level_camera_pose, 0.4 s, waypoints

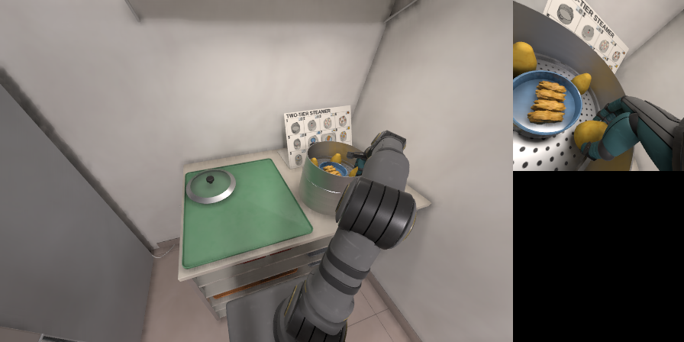R 397 441 511, 0 100 0, 41 0 91, 33, tips 12 15 105, 18 61 105, 3 61 105. Base. Camera 618, 0 65 76, 100 0 0
R599610378500600500541500591033t500500500i500500500m500500500 B500500500

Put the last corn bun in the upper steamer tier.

R599613378500600500541500591019t500504499i500497499m500499499 B500501500
